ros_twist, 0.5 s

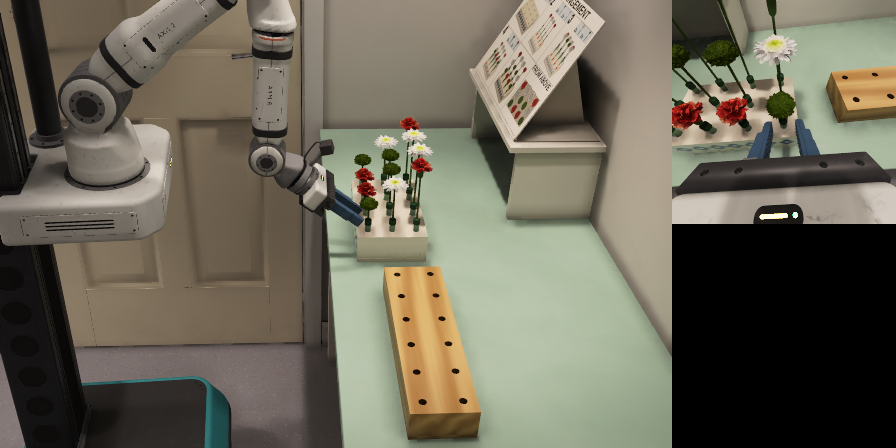R 550 -61 902, 79 -6 -62, -7 -100 0, 32. Base. Camera 346 -1439 1750, 10 84 -53, 99 -11 2

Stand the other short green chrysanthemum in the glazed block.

twist: {linear: {x: -0.045, y: -0.163, z: 0.057}, angular: {x: 0.01, y: 0.13, z: 0.07}}
gripper: {position: 0.032}
cmd_vel: {linear: {x: 0.000, y: 0.000}, angular: {z: 0.000}}
